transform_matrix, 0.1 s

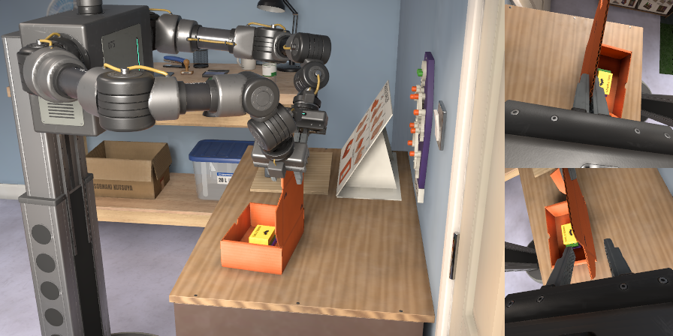R 604 -200 255, -1 65 -76, 100 -2 -3, 46. L 595 -46 241, -4 -57 -82, -100 2 4, 2. Base. Camera 902 -1486 785, -26 90 -36, 96 27 -2
right matrix: 0.037 0.999 -0.009 0.604 0.759 -0.022 0.650 -0.200 0.650 -0.031 -0.759 0.255; gripper: 0.046
left matrix: 0.002 -0.999 -0.042 0.595 -0.821 0.023 -0.570 -0.046 0.571 0.036 -0.820 0.241; gripper: 0.002
base: 0.000 0.000 0.000

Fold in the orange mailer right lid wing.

right matrix: 0.037 0.999 -0.009 0.637 0.703 -0.019 0.711 -0.230 0.711 -0.032 -0.703 0.229
left matrix: 0.001 -0.999 -0.044 0.595 -0.821 0.024 -0.571 -0.045 0.571 0.037 -0.820 0.241; gripper: 0.000
